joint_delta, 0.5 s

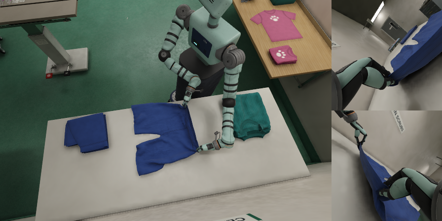R joints 71 -4 -93 89 26 -99 133, 369 223 78, 40 24 -88, 83 32 46, 0, tips 14 32 105, 19 42 106, 3 36 104. L joints 17 31 41 72 96 -79 -45, 503 533 79, 48 -12 -87, -81 31 -49, 0, tips 16 -32 105, 19 -44 106, 4 -34 103. Torso joints 276. Base. Camera 763 517 1147, -22 -30 -93, -81 59 0

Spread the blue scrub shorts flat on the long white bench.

R429446499429458510451500t505540474i494471482m502489492 L494510507435527475436500t502462475i495530481m501508494 B500500500
